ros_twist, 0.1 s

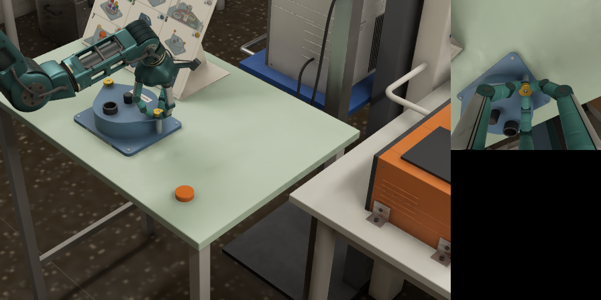R 540 75 955, 0 0 -100, -77 -63 0, 18, tips 0 -18 151, 15 8 151, -15 9 152. Base. Camera -87 -1269 1979, 41 68 -61, 86 -51 1

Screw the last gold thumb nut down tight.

twist: {linear: {x: -0.002, y: 0.001, z: 0.012}, angular: {x: 0.00, y: 0.00, z: 0.00}}
gripper: {position: 0.013}
thumb: {thumb_x: 0.000, thumb_y: -0.061, thumb_z: 0.020}
index: {index_x: 0.081, index_y: 0.041, index_z: 0.030}
middle: {middle_x: -0.080, middle_y: 0.050, middle_z: 0.030}
cmd_vel: {linear: {x: 0.000, y: 0.000}, angular: {z: 0.00}}
